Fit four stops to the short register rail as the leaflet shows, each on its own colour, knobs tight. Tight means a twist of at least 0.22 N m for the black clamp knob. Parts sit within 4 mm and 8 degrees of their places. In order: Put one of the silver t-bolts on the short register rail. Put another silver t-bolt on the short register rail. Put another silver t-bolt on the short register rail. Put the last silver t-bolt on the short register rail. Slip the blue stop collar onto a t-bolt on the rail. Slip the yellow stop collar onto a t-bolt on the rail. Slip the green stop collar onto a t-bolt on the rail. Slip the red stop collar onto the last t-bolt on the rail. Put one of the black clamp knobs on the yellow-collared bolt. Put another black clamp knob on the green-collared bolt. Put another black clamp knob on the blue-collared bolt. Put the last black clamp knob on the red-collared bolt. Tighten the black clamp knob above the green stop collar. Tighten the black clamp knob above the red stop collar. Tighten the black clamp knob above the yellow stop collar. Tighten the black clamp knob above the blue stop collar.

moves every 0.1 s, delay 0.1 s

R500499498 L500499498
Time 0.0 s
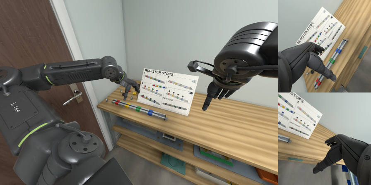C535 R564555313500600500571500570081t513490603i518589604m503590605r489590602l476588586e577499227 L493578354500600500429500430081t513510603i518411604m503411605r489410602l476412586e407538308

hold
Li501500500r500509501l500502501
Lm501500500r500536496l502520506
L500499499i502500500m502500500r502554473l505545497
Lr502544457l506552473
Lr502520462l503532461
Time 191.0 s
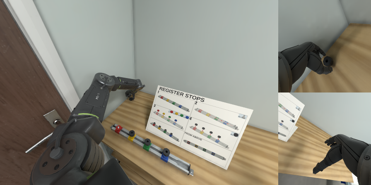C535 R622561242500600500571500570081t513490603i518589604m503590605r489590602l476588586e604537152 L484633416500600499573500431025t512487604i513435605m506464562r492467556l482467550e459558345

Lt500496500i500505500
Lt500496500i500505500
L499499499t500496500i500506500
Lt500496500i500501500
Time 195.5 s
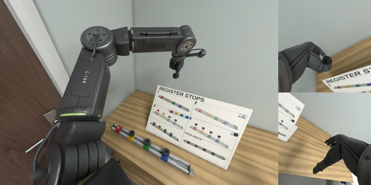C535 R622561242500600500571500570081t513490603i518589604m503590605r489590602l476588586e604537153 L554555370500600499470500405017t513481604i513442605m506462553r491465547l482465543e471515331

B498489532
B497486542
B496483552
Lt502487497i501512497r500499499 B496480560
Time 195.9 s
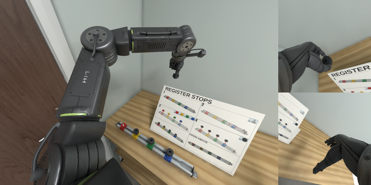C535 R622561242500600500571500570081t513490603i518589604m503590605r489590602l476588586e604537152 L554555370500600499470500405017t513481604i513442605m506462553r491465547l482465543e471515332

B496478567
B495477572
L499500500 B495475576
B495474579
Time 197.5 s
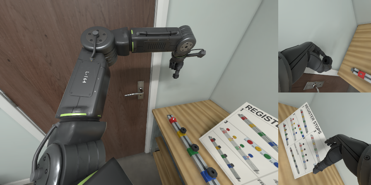C535 R622561243500600500571500570081t513490603i518589604m503590605r489590602l476588586e604537153 L554555370500600499470500405017t514481604i513442605m506462553r491464547l482465543e471515332

hold
Lt500487497
hold
hold
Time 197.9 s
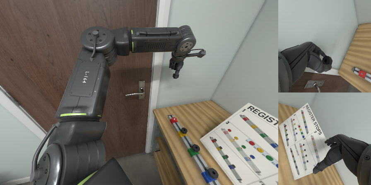C535 R622561242500600500571500570081t513490603i518589604m503590605r489590602l476588586e604537152 L554555370500600499470500405017t513481604i513442605m506462553r491464547l482465543e471515332

L500509497500501500500
L501522494
L504542491500503500500
L505558487500504500500e503516510
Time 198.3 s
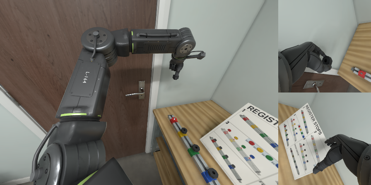C535 R622561242500600500571500570081t513490603i518589604m503590605r489590602l476588586e604537153 L554558369500600500469500405017t513481604i513442605m506462553r491464547l482465543e471516333

L507570484500505500500e506519511
L507574482500506500500e509526514
L507576482500506500500e511533516
L507576482499506499500e511542518
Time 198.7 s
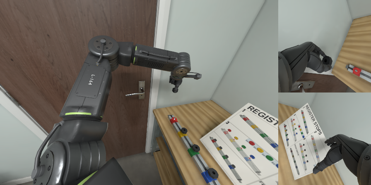C535 R622561242500600500571500570081t513490603i518589604m503590605r489590602l476588586e604537153 L557583364500600500464500407017t513481604i513442605m506462553r491464547l482465543e474525338

L507573483499505499500e513543516
L506567484499505499500e513542513
L505552487500504499500e510537510
L503537490
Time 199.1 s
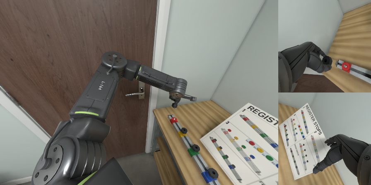C535 R622561242500600500571500570081t513490603i518589604m503590605r489590602l476588586e603537153 L559604359500600499459499409017t513481604i513442605m506462553r491464547l482465543e477536341

L501521494
L500511497500501500500
hold
hold
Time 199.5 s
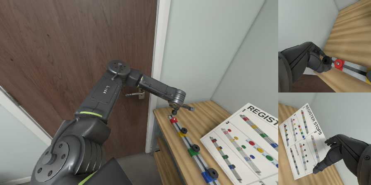C535 R622561242500600500571500570081t513490603i518589604m503590605r489590602l476588586e603537153 L560615356500600499456500410017t513481604i513442605m506462553r491464547l482465543e479543343

L499500500
hold
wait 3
L502505498
L504510496
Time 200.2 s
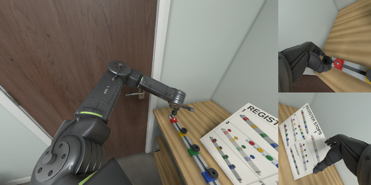C535 R622561242500600500571500570081t513490603i518589604m503590605r489590602l476588586e604537153 L561615357500600499456499410017t513481604i513442605m506462553r491464547l482465543e479543343

L505513495
L504512496
L503510497
L502509497
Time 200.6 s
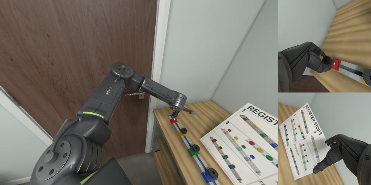C535 R622561242500600500571500570081t513490603i518589604m503590605r489590602l476588586e603537153 L562620355500600499456499410017t513481604i513442605m506462553r491464547l482465543e482546343

L501508498
L501508498
L500508499
L499507499
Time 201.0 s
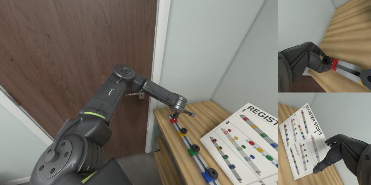C535 R622561242500600500571500570081t513490603i518589604m503590605r489590602l476588586e603537153 L563623355500600499456499410017t513481604i513442605m506462553r491464547l482465543e483547343

L499504500t499487497
hold
hold
hold
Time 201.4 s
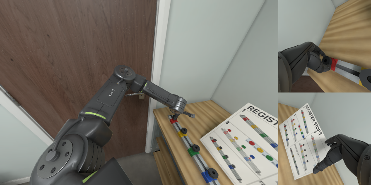C535 R622561242500600500571500570081t513490603i518589604m503590605r489590602l476588586e603537153 L563624355500600499456499410016t511481604i513442605m506462553r491464547l482465543e484548343

L499501499t502481495i502519494
L499501499500504500500t503477493i503522492
L499501499500522500500i504523492
L499501499500542500500
